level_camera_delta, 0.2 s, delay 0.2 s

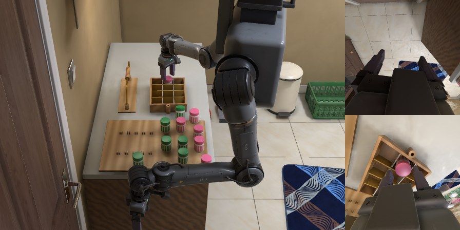R -18 1312 2008, 0 100 0, 69 0 72, 56. L -103 1281 1029, 0 100 0, 21 0 98, 94. Base. Camera 2253, 0 62 79, 100 -1 0

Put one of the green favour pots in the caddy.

R498466424500500500500 L500500499 B500500500
